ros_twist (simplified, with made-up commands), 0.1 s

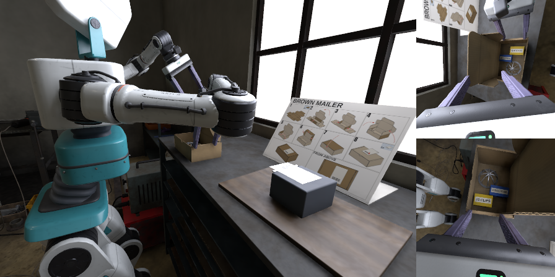R 436 -64 80, 1 36 -93, 100 -3 0, 80. L 462 97 271, 52 -10 -85, -85 -19 -50, 94. Base. Camera 68 -731 324, 48 83 -28, 87 -49 1

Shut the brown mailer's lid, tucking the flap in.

right_twist: {linear: {x: 0.000, y: 0.000, z: 0.000}, angular: {x: 0.00, y: 0.00, z: 0.00}}
right_gripper: {position: 0.080}
left_twist: {linear: {x: 0.111, y: -0.030, z: -0.086}, angular: {x: 0.25, y: -0.55, z: -0.51}}
left_gripper: {position: 0.094}
cmd_vel: {linear: {x: 0.000, y: 0.000}, angular: {z: 0.00}}
